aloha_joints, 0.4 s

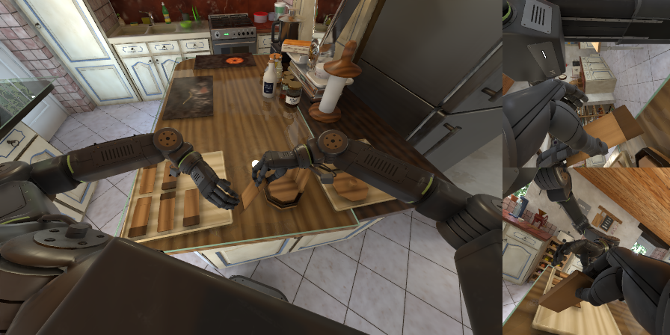R joints 70 29 -83 98 139 -51 -62, 375 81 219, -38 45 -81, -21 81 55, 3, tips 12 30 105, 21 44 106, 6 47 105, -8 35 48, -18 35 43. L joints 28 76 -43 126 136 -63 -135, 325 153 195, 29 -70 -66, 83 52 -19, 68, tips 12 2 104, 18 -80 105, 3 -79 105, -10 -80 102, -23 -79 90. Torso joints 868. Base. Head 18 52. Camera 125 25 611, 58 19 -79, 31 -95 0
[0.484, 1.321, -0.753, 2.193, 2.377, -1.103, -2.362, 0.85, 0.012, 0.002, 0.104, 0.018, -0.080, 0.105, 0.003, -0.079, 0.105, -0.010, -0.080, 0.102, -0.023, -0.079, 0.090, 1.228, 0.506, -1.452, 1.714, 2.434, -0.887, -1.088, 0.04, 0.012, 0.030, 0.105, 0.021, 0.044, 0.106, 0.006, 0.047, 0.105, -0.008, 0.035, 0.048, -0.018, 0.035, 0.043, 0.868, 0.000, 0.000, 0.000, 0.312, 0.909]

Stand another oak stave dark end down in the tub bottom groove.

[0.424, 1.493, -0.780, 2.207, 2.378, -0.974, -2.174, 0.85, 0.012, 0.001, 0.105, 0.018, -0.079, 0.105, 0.003, -0.079, 0.105, -0.010, -0.080, 0.102, -0.023, -0.079, 0.090, 1.455, 0.503, -1.628, 1.722, 2.238, -0.729, -0.712, 0.00, 0.015, 0.043, 0.101, 0.018, 0.036, 0.103, 0.005, 0.041, 0.103, -0.008, 0.035, 0.047, -0.018, 0.034, 0.043, 0.868, 0.000, 0.000, 0.000, 0.311, 0.907]
